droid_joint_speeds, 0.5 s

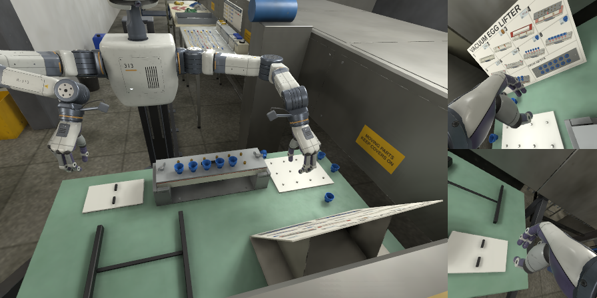R joints 114 52 -111 129 64 -85 101, 486 -207 165, -1 1 -100, 92 -38 -1, 26, tips 15 27 125, 24 67 125, 6 68 125, -10 40 66, -21 39 60. L joints 93 70 -89 83 72 -62 33, 623 497 166, 0 -1 -100, -96 -27 1, 43, tips 15 -18 124, 24 -76 125, 7 -76 125, -10 -40 66, -22 -39 60. Torso joints 632. Base. Camera 1085 97 690, -73 21 -65, 24 97 5

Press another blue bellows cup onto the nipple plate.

[0.00, 0.00, 0.00, 0.00, 0.00, 0.00, 0.00, 0.73, 0.000, 0.000, 0.000, 0.000, 0.000, 0.000, 0.000, 0.000, 0.000, 0.000, 0.000, 0.000, 0.000, 0.000, 0.000, -0.10, -0.36, 0.00, -1.00, -0.02, 0.11, -0.01, 0.55, 0.000, 0.000, 0.000, 0.000, 0.000, 0.000, 0.000, 0.000, 0.000, 0.000, 0.000, 0.000, 0.000, 0.000, 0.000, 0.001, 0.000, 0.000, 0.000]
